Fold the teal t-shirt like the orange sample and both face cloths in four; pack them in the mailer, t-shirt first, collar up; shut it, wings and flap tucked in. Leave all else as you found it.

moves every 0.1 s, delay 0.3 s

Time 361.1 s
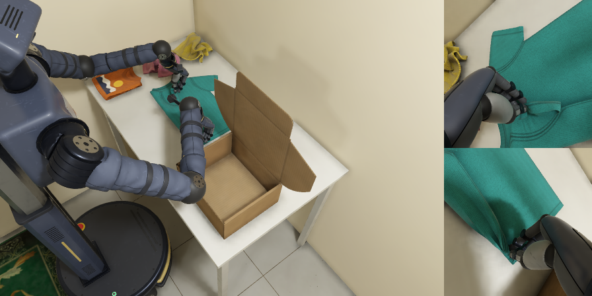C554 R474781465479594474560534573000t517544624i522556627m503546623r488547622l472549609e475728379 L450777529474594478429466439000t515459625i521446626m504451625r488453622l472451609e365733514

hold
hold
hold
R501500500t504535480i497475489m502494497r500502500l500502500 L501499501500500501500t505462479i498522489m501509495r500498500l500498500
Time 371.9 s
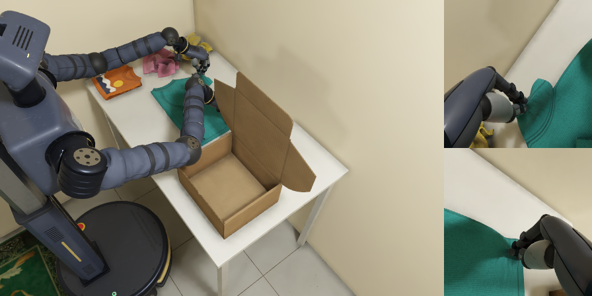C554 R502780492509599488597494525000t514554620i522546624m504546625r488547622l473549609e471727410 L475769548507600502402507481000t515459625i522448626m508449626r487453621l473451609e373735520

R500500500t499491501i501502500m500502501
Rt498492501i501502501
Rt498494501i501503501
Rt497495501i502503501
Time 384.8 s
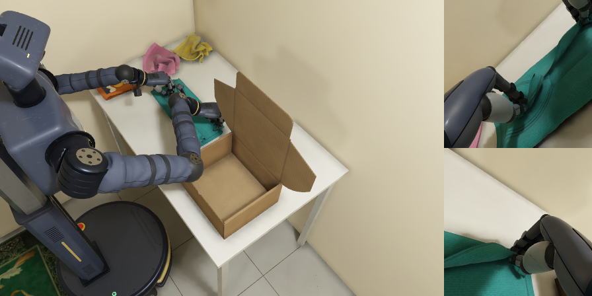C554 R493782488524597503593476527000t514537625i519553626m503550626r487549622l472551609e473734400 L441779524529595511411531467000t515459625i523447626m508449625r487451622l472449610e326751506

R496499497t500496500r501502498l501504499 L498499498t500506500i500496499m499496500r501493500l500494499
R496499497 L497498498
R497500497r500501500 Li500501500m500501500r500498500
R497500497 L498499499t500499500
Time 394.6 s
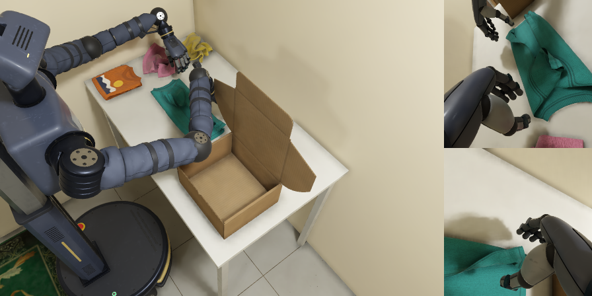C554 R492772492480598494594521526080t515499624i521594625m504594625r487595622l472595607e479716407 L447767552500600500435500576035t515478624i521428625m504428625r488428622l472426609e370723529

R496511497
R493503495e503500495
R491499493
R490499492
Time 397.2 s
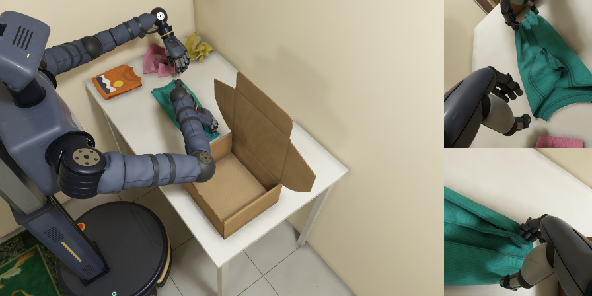C554 R475780476480598495594521527080t515499624i521594625m504594625r487595622l472595607e482723394 L447767552500600500435500576035t515478624i521428625m504428625r488428622l472426609e370723529

R491485500500495498500
R492487503500493498500
R493489504501493498500
R493490506501493498500
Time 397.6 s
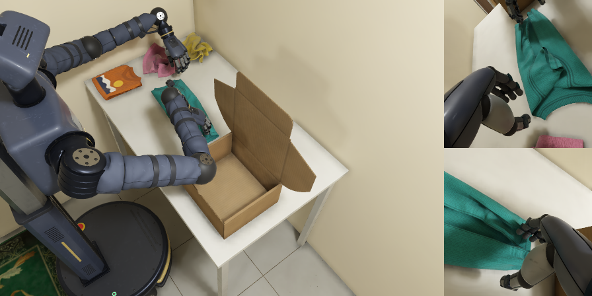C554 R469775473482598494593519530080t515499624i521594625m504594625r487595622l472595607e483723392 L447767552500600500435500576035t515478624i521428625m504428625r488428622l472426609e370723529

R494491507501494498500
R494492507501494499500
R494494506500495499500
R496495506500496499500
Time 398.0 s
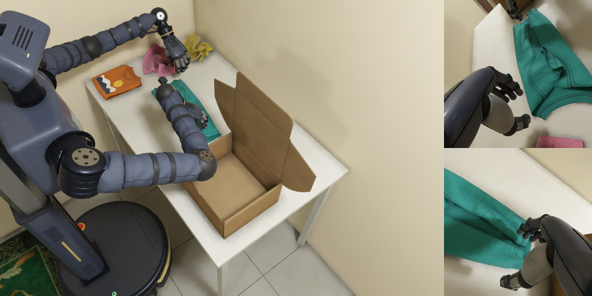C554 R466771475485599493590516540080t515499624i521594625m504594625r487595622l472595607e483721394 L448767552500600500435500576035t515478624i521428625m504428625r488428622l472426609e370723529

R498497504
hold
hold
hold
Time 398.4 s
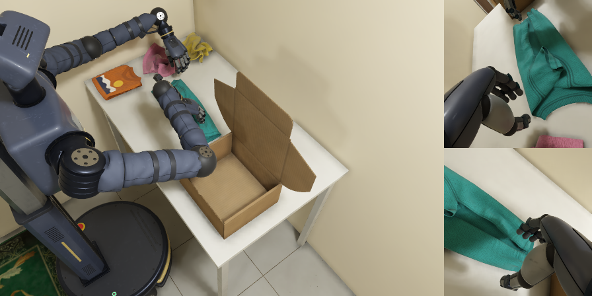C554 R464768478487599493588514546080t515499624i521594625m504594625r487595622l472595607e483719396 L447767552500600500435500576035t515478624i521428625m504428625r488428622l472426609e370723529

R497498502501497499500t500509500i500490500m500492500r500492500l500493502
R493497506501494499500t500513500i500487500m500488500r500488500l500489502
R491496508501492499500t500513500i500487500m500488500r500488500l500490502
R490496509501492499500t500511500i500488500m500488500r500488500l500487500e500494506
R489496510501491499500t500511500i500490500m500489500r500489500l500490500
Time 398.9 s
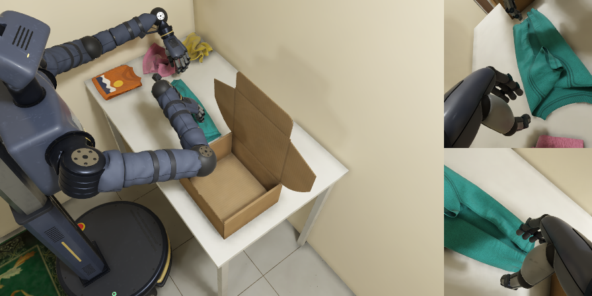C554 R463768479489599493586513549071t515503624i521589625m504590625r488591622l472591608e483719396 L448767552500600500435500576035t515478624i521428625m504428625r488428622l472426609e370723529

R488496511501490500500t500503500i500498500m500499500r500494500l500495500
R487495512502489499500i500498500m500498500l500498500
R487495513502488499500t500503500i500498500m500497500r500498500
R486496513502488499500t500506499i500496499m500496499
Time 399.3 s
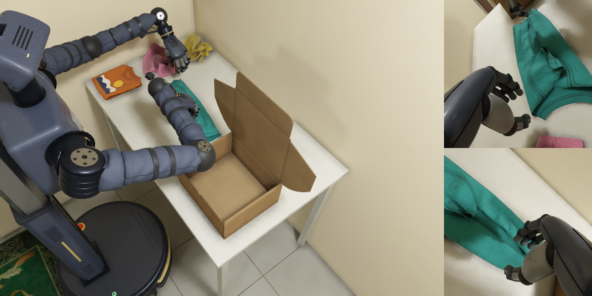C554 R459766482491599493580512558045t515516624i521576625m504577625r488577622l472577609e483717399 L447767552500600500435500576035t515478624i521428625m504428625r488428622l472426609e370723529

R486496514502488499500t500502500i500498500m500497500
R486496515502487499500t500504500i500498500m500498500
R486497516502487499500t501510499i500495500m500497500
R486497517502487499500t500503500i500499500m500499500
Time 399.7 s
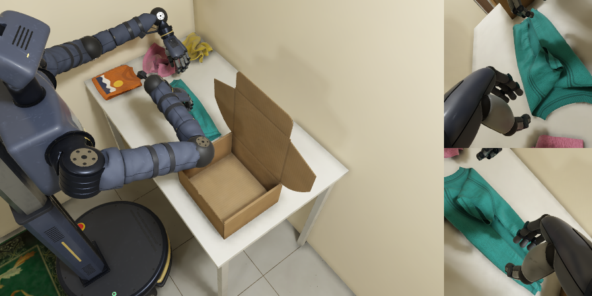C554 R453764489493600494568509573036t515521624i521572625m504573625r488573622l472575609e481716403 L447767552500600500435500576035t515478624i521428625m504428625r488428622l472426609e370723529

R485497517502486499500t500497500i500502500m500501500e496494511
R486498517502486498500
R486498518502486498500
R487499519502486499500
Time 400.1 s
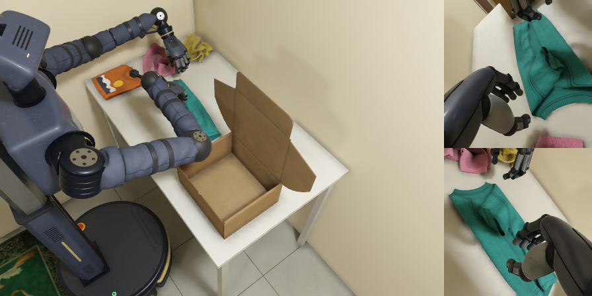C554 R447763496496600496552506585028t516527624i521569625m504571625r488573622l472575609e479715407 L447767552500600500435500576035t515478624i521428625m504428625r488428622l472426609e370723529

R487499519502486499500
R487499519502486499500
R488499520502486499500
R489500520501486500500 L500500499
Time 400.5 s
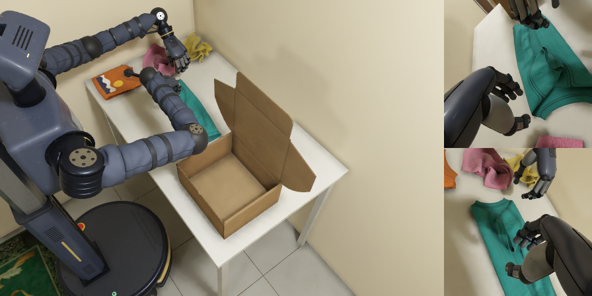C554 R441762504499600498532502595036t515521624i521572625m504572625r488573622l472575609e477713412 L447767552500600500435500576035t515478624i521428625m504428625r488428622l472426609e370723529

R489501520501487500500e491495513 L501500498
R489502520501487500500 L501499498499501499500
R489503519500487500500 L501499498
R490503518500488501500 L501499498499501499500
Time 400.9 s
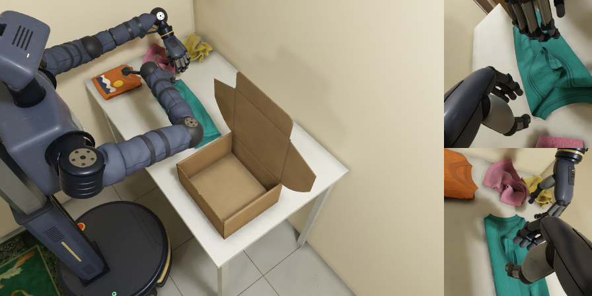C554 R436762513500600499511501599036t515521624i521572625m504572625r488573622l472575609e473712417 L448767552500600500435500576035t515478624i521428625m504428625r488428622l472426609e370723529

R490502518501488501500 L502499497499502499500
R491503517501489500500 L502499496
R491503516500490500500 L502499496499501500500
R492504514500491500500 L501500497498501499500
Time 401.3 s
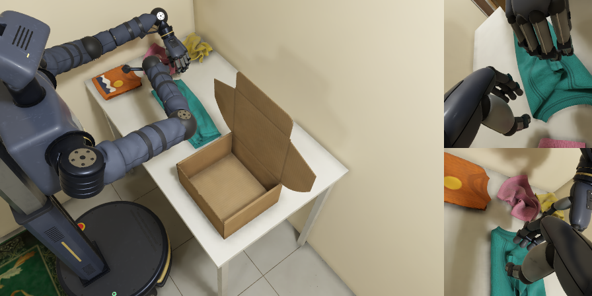C554 R431763521500600499492501600036t515521624i521572625m504572625r488573622l472575609e468711424 L448767551502600499436502577035t515478624i521428625m504428625r488428622l472426609e370723529

R492503513501491500500 L501499498498502499500
R494503512501492500500 L500499498
R495502510500493500500 L501499498
R497501506 L500500499500500500500
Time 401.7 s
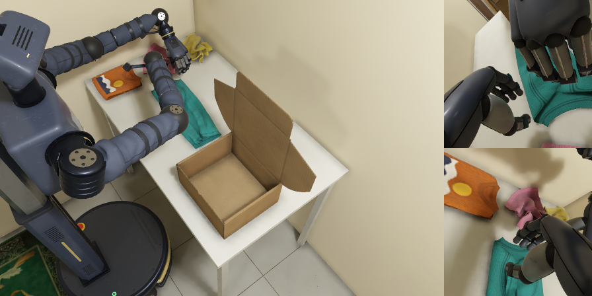C554 R427765528500600500477500597036t515521624i521572625m504572625r488573622l472575609e461711429 L449766550503600497438504578035t515478624i521428625m504428625r488428622l472426609e371723529

R498500502
R500500500
hold
hold
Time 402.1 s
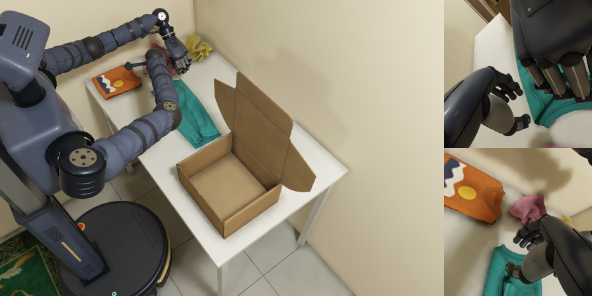C554 R425766532500600500469500595036t515521624i521572625m504572625r488573622l472575609e456712433 L449766549503600496439505579035t515478624i521428625m504428625r488428622l472426609e372723528

hold
R500502500 L500502500
R500509500e501507500 L500509500e499508501
R500517499e502516500 L500517499e499517501
R500522500e501521500 L500522500e500522500
R501523500e500521500 L500522500e500522499
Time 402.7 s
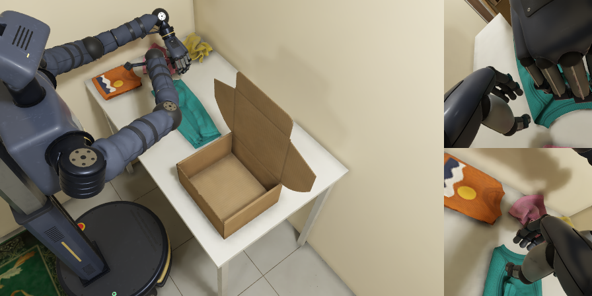C554 R425766532500600500470500595036t515521624i521572625m504572625r488573622l472575609e456712433 L449766549503600496439505579035t515478624i521428625m504428625r488428622l472426609e372723528

R500520500e500520500 L500520499e500520500
R500512500e501515500 L500513499e500515501
L500504500
R500500499
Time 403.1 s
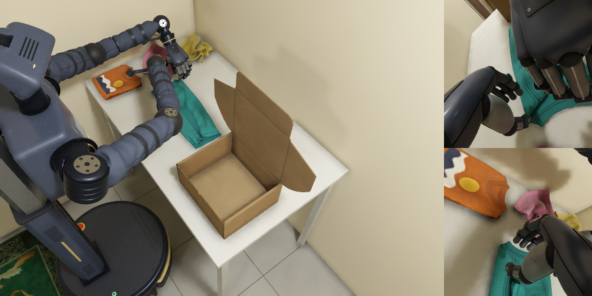C554 R425775532500600500470500595036t515521624i521572625m504572625r488573622l472575609e456720433 L449776549503600496439505579035t515478624i521428625m504428625r488428622l472426609e372732528

hold
hold
hold
R501504501 L501504499
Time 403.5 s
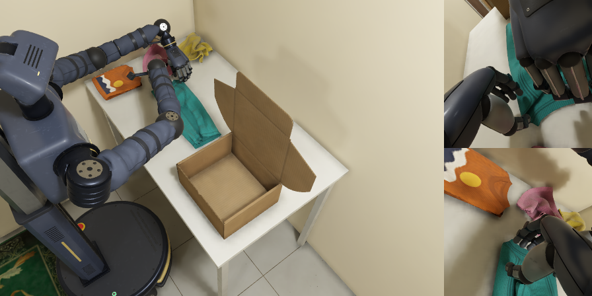C554 R425778532500600500470500595036t515521624i521572625m504572625r488573622l472575609e456724433 L449779549503600496439505579035t515478624i521428625m504428625r488428622l472426609e372735529

R501508501 L501508499
R500511501 L501511499
R500512501 L501511498500500499500
R500512501501499500500 L501510498
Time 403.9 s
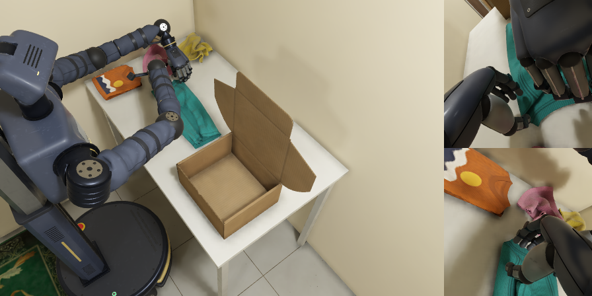C554 R426779532500600500470500595036t515521624i521572625m504572625r488573622l472575609e456724433 L449779549503600496439505579035t515478624i521428625m504428625r488428622l472426609e372735528

R500510501 L501508499
L501505499
hold
hold
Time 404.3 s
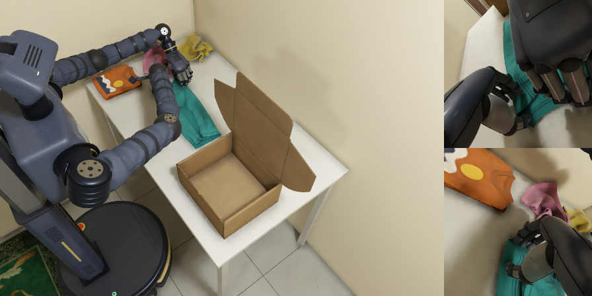C554 R426783532500600500470500595036t515521624i521572625m504572625r488573622l472575609e454727433 L450783548504600496439505579035t515478624i521428625m504428625r488428622l472426609e372737527

Rt500501501 Li500499500
Rt500503500i500498500m500497500r500496500l500496500 Lt500497500i500503500m500502500r500503500l500504500
Rt500504500i500496500m500495500r500495500l500495500 Lt500496500i500504500m500504500r500505500l500506500
R501504499t500505500r500495500l500495500 L501503499i500504500r500505500
R501504498i500496500m500495500r500495500l500495500 L502503498t500496500i500505500m500504500r500505500l501505500
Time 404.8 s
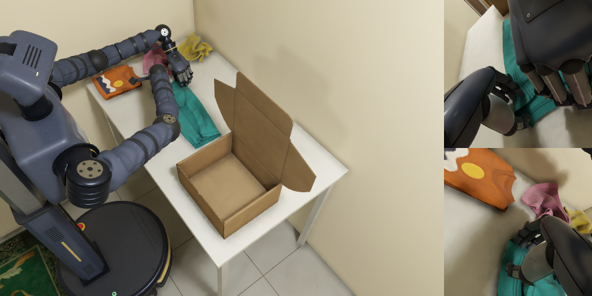C554 R426784533500600500469500595036t515521624i521572625m504572625r488573622l472575609e453727433 L450784548504600496439505579035t515479624i521429625m504429625r488428622l472426609e372737527

R501504497t500505500i500496500m500495500r500495500l500495500 Lt500496500i500505500m500504500r500505500l501505500
R502504497t500505500m500495500r500495500l501495500 L501503499i500504500m500504500r500505500l500505500
R502504498t500505500i500496500m500495500r500495500l501495500 L501503499t500496500i500505500m500504501r500505500l500504500
R502504498t500505500i500496500m500495500r500495500l500495500 L501503498t500496500i500505500m500504500r500505500l500504500
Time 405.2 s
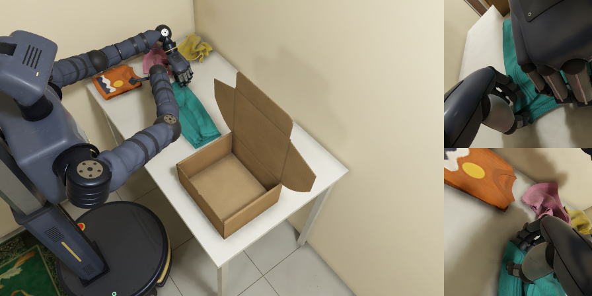C554 R426784532500600500469500595028t515524624i521568625m504566625r488566622l472569609e454727433 L450784547504600496439505579026t515475624i521434625m504433625r488434622l472433609e373738527

R502504498t500505500i500496500m500495500r500495500l500495500 L501503498t500496500i500505500m500504500r500505500l500504500
R502504498t500505500i500496500m500495500r500494500l500495500 L501503499t500496500i500506500m500505500r500505500l500504500
R501504498t500505500i500496500m500495500r500494500l500495500 L501503499t500495500i500506500r500505500l500504500
R501504497t500506500i500496500m500495500r500494500l500495500 L501503499i500506500m500504500r500505500l500504500
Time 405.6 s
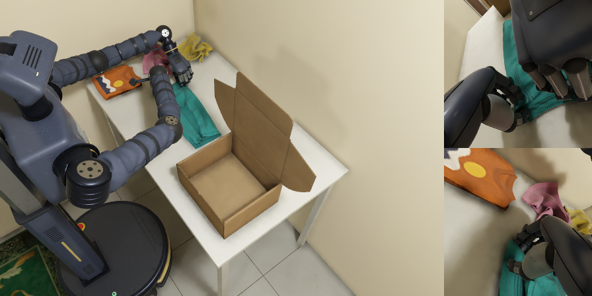C554 R426784531500600500469500595019t515528624i521564625m504561625r488561622l473563609e455727432 L451784547504600496439506579019t515471624i521438626m504438625r488439622l472438609e373738527

Rt500506500i500496500m500494500r500494500l500495500 Lt499495500i500507499m500505500r500505500l500504500
R502504499t500506500i500495500m500494500r500494500l500495500 L501504500t499494500i500507499m500505500r500505500l500504500
Rt500507500i500495500m500494500r500495500l500495500 Lt499494500i500507499m500505500r500505500l500504500
Rt500508499i500494500m500494499l500495500 Lt500492499i500506499m500505500r500504500l500505500
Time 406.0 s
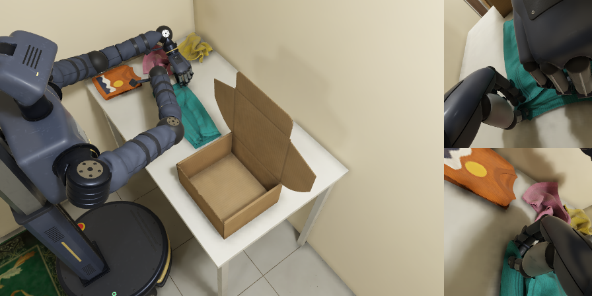C554 R426784530500600501469499595009t515533625i521559625m504554626r488553622l472556609e456727431 L452784546504600496439506579009t516467625i521444626m504443625r487446622l472443609e373738527

R501505500t501503499i500494500 L499504502t500496499i500506498m500505500l500505500
Ri500493499 Lt500494499i500503499m500501500
Rt501506499 Lt501485496i499507498m500503498
Rt502514496i499494497m501496497 Lt502477492i499511496m501505497
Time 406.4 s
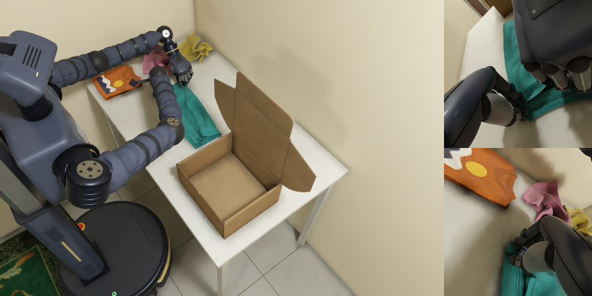C554 R426784530500600501469499595001t514536626i521555626m504550627r487547622l472550609e457727431 L452784545504600496439506579003t515466626i521449626m504447626r487452622l472449609e373738527

Rt503523493i499491496m501494497 Lt503471488i498515493m501507496
Rt504529488i499488494m501491495 Li498515494
Rt504527489 Lm500506497
hold
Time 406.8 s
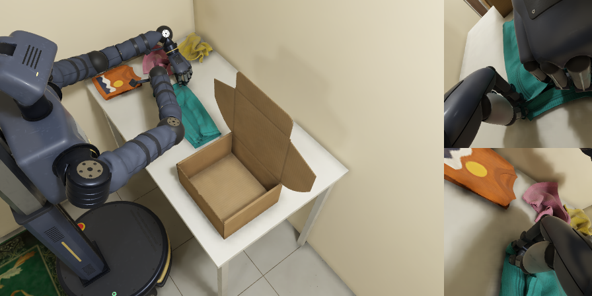C554 R426784530500600501469499595000t514537625i521551626m504549626r487547622l472549609e457728431 L452784546504600496439506579001t515464626i522450626m504448625r487453622l472451609e373738527

Lt503472489
Ri497488495
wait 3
R501494499 L500494500
R502484498 L501484499
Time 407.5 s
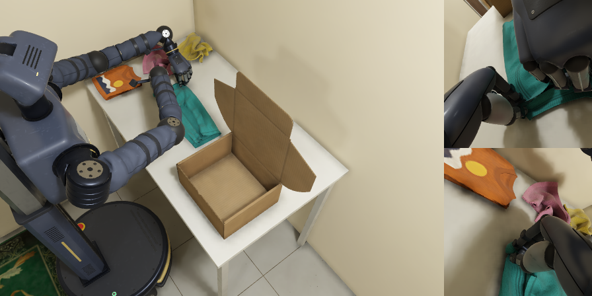C554 R427784529500600501469499595000t514539625i521551625m504549626r487547622l472549609e457728431 L452784546504600496439505579000t515464625i520449626m504448625r487453622l472451609e373738527

R503478497 L502478498
R502478495 L503478495500500501500
R503480493501501500500e512488495 L504479492501500501500
R505481492 L506481491501500501500
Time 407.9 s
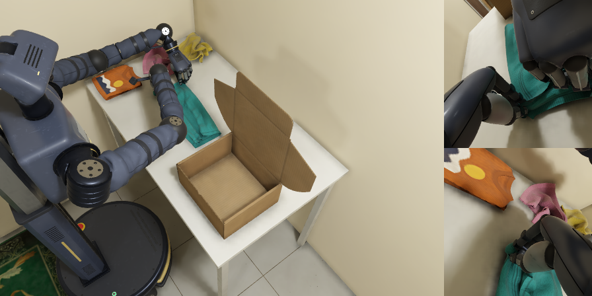C554 R427781529500600500469500595000t514539625i520551625m504549626r487547622l472549609e458726430 L452781546504600496439505579000t515463625i520449626m504449625r487453622l472451609e372737527

R507482490 L506482490501499501500
R508482488501500501500 L507482489502499502500
R508482487 L508482487
R508483485501501500500e517488488 L510483485502500501500
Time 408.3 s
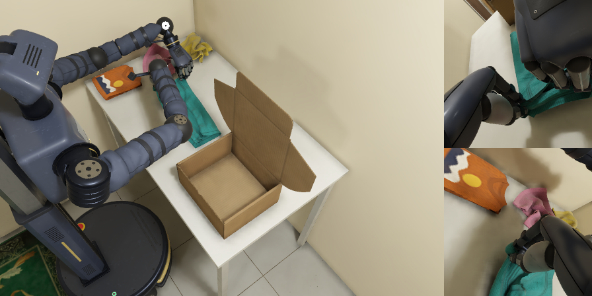C554 R429771526500600502470499595000t514539625i520551625m504549626r487547622l472549609e464722428 L454771542502600497439504579000t515463625i520449626m504449625r487453622l472451609e373735528

R509485484501501500500e518487486 L510485484502500502500
R510486483501501501500e517492484 L510486483502500502500
R511487482501501501500e517494481 L511486482502499502500
R511488483502501501500 L511488482503499502500
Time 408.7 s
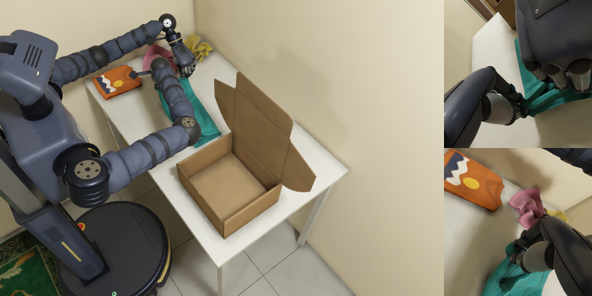C554 R432764521500600503470497595000t514539625i520551625m504549626r487547622l472549609e471718423 L457765537500600500438500578000t514463625i520449626m504449625r487453622l472451609e375733528

R507493489 L507493489
hold
hold
hold
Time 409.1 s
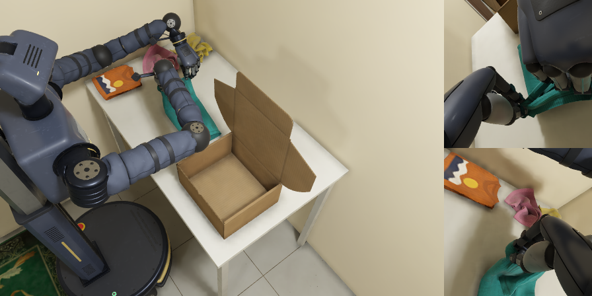C554 R437758513498600506472494596000t514539625i520551625m504549626r487547622l472549609e478715415 L462758529497600504437495578000t514463625i520449626m504449625r487453622l472451609e379732527

L500500499
hold
hold
R500500499
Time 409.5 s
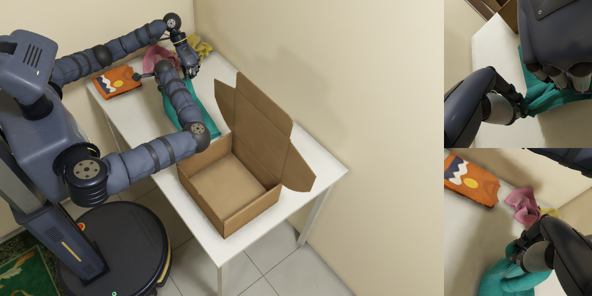C554 R437758513498600506472494596000t514539625i520551625m504549626r487547622l472549609e479715414 L462758529497600504437495578000t514463625i520449626m504449625r487453622l472451609e380731527

hold
L500500500
hold
R500500500
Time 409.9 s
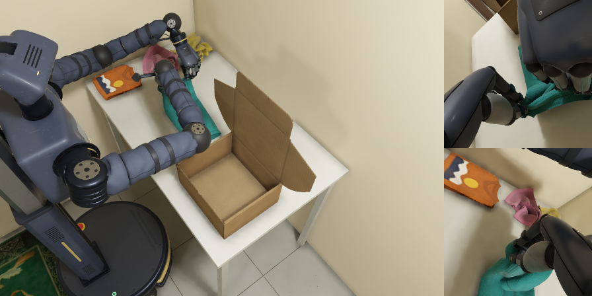C554 R437758513498600506472494596000t514539625i520551625m504549626r487547622l472549609e479715414 L462758529497600504437495578000t514463625i520449626m504449625r487453622l472451609e380731527

R503498496 L503497495501500501500
R508494487501500500500 L508494487502500502500
R512491480502501500500 L513491480503500502500
R514491477502501501500 L515491477503499503500
R514493478502501501500 L514493477503499503500
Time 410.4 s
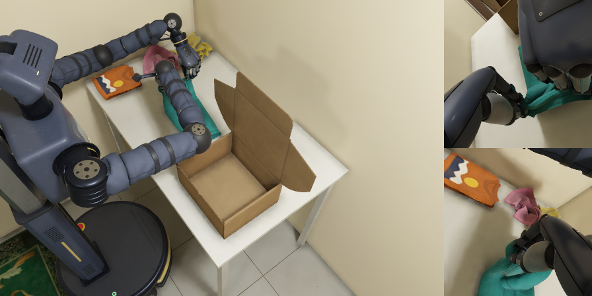C554 R438758512498600506472494596000t514539625i520551625m504549626r487547622l472549609e479715414 L463758528496600505437494578000t514463625i520449626m504449625r487453622l472451609e380731527

R514496479502501501500 L513496478503499502500
R513497478502501500500 L514496478503499502500
R513498477502501500500 L514497478503499503500
R514499478502501501500 L514499477503499503500
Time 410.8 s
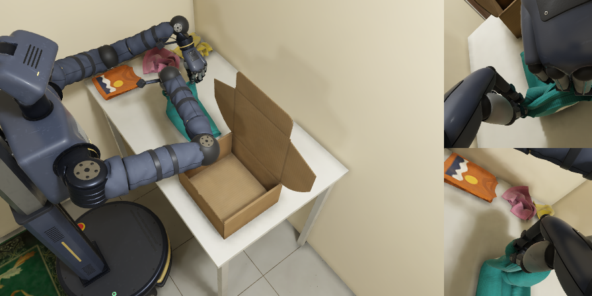C554 R443755503498600509473491596000t514539625i520551625m504549626r487547622l472549609e485715404 L468755519492599509437488577000t514463625i520449626m504449625r487453622l472451609e387729524

R514501478502501501500e509500472 L514501477503500502500
R513503479 L513503479504500502500
R513504480501501501500 L513504479503499502500
R512506480502501501500 L513506480503499502500e514496490
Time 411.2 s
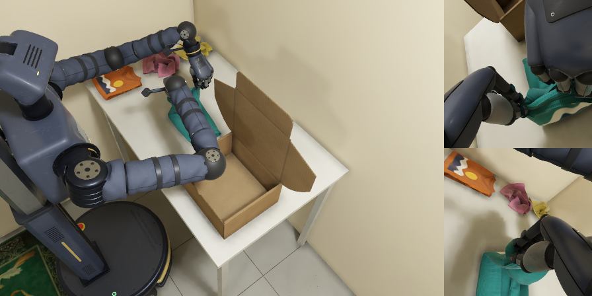C554 R449754494497599513475487596000t514539625i520551625m504549626r487547622l472549609e490716392 L474754510488598513436482575000t514463625i520449626m504449625r487453622l472451609e394728520

R512507480502501500500 L512507480503500502500
R512509481501501500500 L512508481503499502500
R511510483501501501500 L511510482502499502500
R510511484501501501500 L510511483502500502500
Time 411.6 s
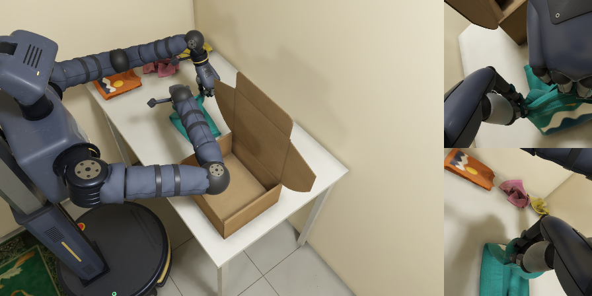C554 R456756484497599516477484596000t514539625i520551625m504549626r487547622l472549609e493717380 L481756500484597518437476574000t514463625i520449626m504449625r487453622l472451609e400727516

R509513485501501500500 L510512485502500502500
R509514486501501500500 L509513486502499501500
R507515487501500500500 L508515487502499501500
R506515489501500500500 L506516489502500501500
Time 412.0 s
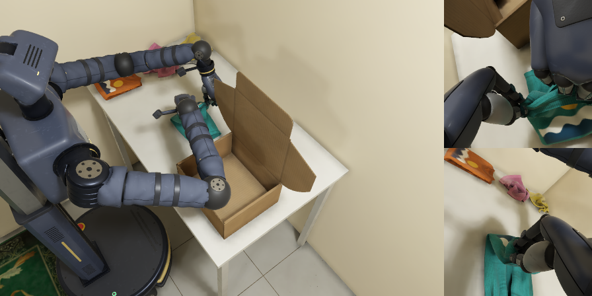C554 R461760477496598518478482596000t514539625i520551625m504549626r487547622l472549609e493720370 L485760493481596522437471572000t514463625i520449626m504449625r487453622l472451609e406726510

R506516491 L506516490
R505517492501501500500 L505517492501500501500
R504518494 L504517493
R503518495501500500500 L503518495
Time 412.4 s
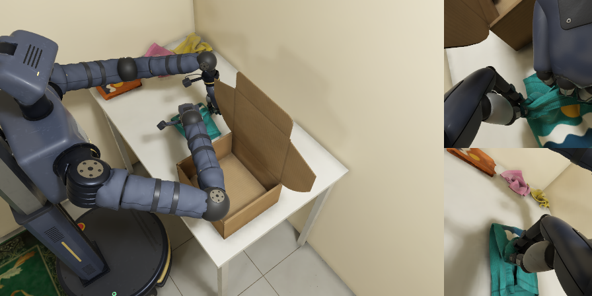C554 R464767471496598519479480596000t514539625i520551625m504549626r487547622l472549609e492723363 L489767487479595524437468571000t514463625i520449626m504449625r487453622l472451609e409728505

R502519497 L502519497501500500500
R501515499 L500515499
R500507500 L500507500
hold
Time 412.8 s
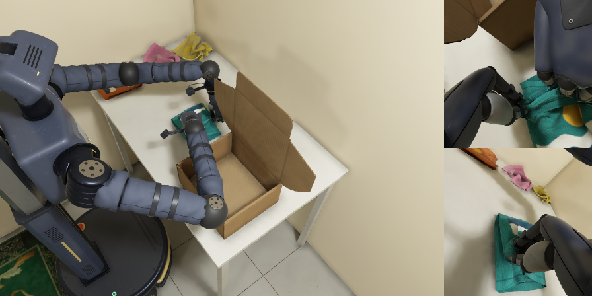C554 R465775469496598521480479596000t514539625i520551625m504549626r487547622l472549609e491726359 L490775485478594525438467571000t514463625i520449626m504449625r487453622l472451609e411730502

hold
hold
hold
hold
hold
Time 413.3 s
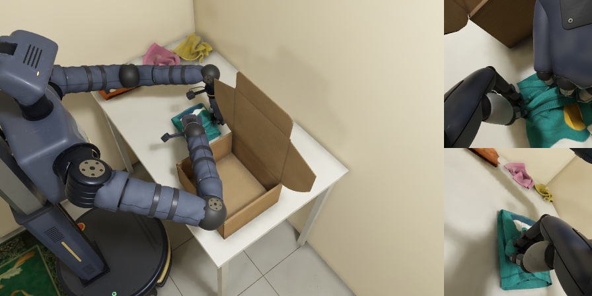C554 R466778469496598521480479596000t514539625i520551625m504549626r487547622l472549609e490728359 L490777485478594526438466570000t514463625i520449626m504449625r487453622l472451609e411731501

R499500501
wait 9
R500499499 L500499499
R501499499t503519492i500492496m501495496r500503500l500503500 L501499499t503478491i500511495m500502498r500497500l500497501
R501499498t502505497i501502499m500505498r499511501l501506500 L501499498t501492496i501497500m500495500r499490501l499491501
R501499498t501493500i501513501m500515501r500514500l500516500e501496500 L501499498t501505499i501489500m500488501r500486500l500486501
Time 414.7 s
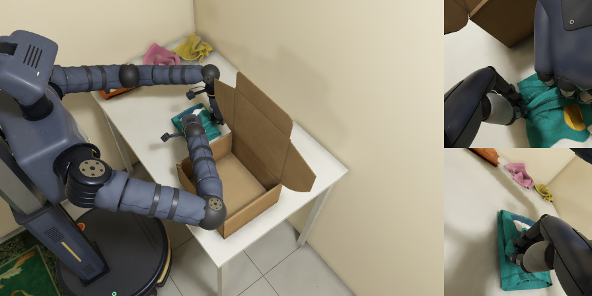C554 R465778469496598521480479596000t514539625i520551625m504549626r487547622l472549609e490728359 L490777485478594526438466570000t514463625i520449626m504449625r487453622l472451609e411731501

R501499499t501489500i500512500m500513500 Lt500509500i500486501m501488501r501489500l501485500
R501499499t501487501i500511500m501511500r501508499l500508500 L501499499t500511500i500489498m501491500r501492499l501490499
R501500498t500493500i500504499m500504499r500505500l500505500 L501499499t500506500i500495499m500497500r500495500
R501498498t500498500i500501500m500501500 L501498499t500501500i500500499
